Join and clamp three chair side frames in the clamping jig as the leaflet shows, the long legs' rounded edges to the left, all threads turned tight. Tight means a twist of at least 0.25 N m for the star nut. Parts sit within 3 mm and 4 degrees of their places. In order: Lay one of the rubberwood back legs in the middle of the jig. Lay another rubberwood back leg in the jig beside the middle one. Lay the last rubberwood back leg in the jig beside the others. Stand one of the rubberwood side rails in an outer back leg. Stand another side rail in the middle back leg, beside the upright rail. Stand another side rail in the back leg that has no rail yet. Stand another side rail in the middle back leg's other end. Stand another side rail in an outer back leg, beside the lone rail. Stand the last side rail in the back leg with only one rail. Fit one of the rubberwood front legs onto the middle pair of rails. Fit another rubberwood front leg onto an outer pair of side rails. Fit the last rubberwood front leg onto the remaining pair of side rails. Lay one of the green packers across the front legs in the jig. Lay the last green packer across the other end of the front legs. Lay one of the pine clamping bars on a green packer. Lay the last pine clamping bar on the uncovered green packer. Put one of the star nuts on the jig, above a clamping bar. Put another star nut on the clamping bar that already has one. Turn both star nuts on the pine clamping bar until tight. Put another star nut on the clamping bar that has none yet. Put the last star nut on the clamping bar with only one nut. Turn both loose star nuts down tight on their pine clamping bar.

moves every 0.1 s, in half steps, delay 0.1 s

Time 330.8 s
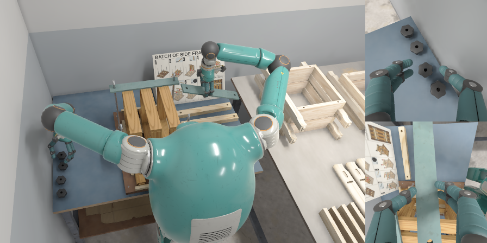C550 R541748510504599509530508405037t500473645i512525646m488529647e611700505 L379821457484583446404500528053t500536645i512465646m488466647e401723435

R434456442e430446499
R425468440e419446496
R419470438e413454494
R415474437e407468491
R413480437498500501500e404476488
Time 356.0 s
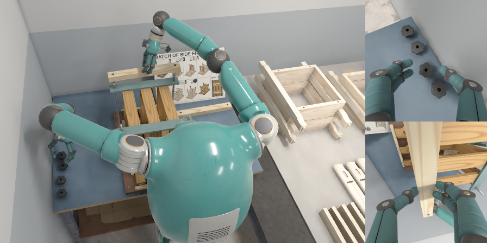C550 R474740530471593477525484404028t500477645i512524647m488520646e550699499 L379821457484583446404500528053t500536645i512465646m488466647e399722435

R523498491 L523500491 B506511500
R521498491 L518500492 B506509500
R516498494i500478492m500487496 L514500495 B505507500
R511498497 L511500499
hold
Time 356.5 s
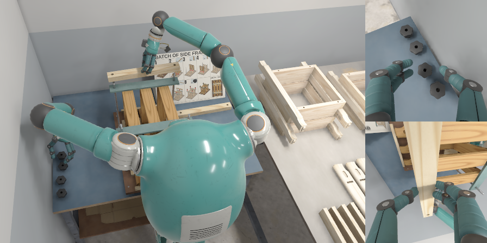C550 R473739530471593477525484404028t500477645i512524647m488520646e554698505 L378821457484583446404500528053t500536645i512465646m488466647e392720435

hold
hold
hold
hold
hold
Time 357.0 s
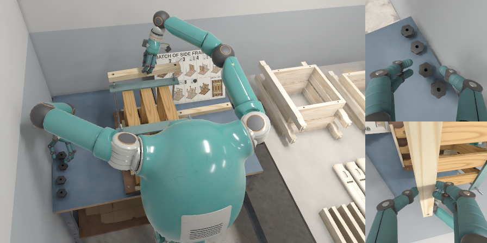C550 R474739529471593477525484404028t500477645i512524647m488520646e554698505 L379821457485583446404500528053t500536645i512465646m488466647e392720435

hold
R500502500500500502500
R500508500497500505500
R502510500496500507500
R502510500497500505500
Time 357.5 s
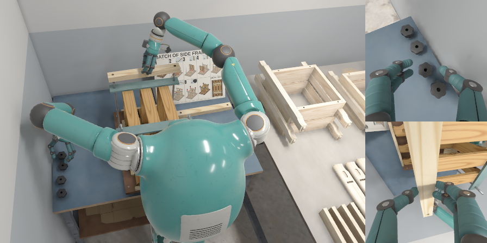C550 R474741529468592475525483405028t500477645i512524647m488520646e556700506 L379821457485583446404500528053t500536645i512465646m488466647e392720435

R500510500
R499510498500500502500
R500510498
R502512500
R501514502
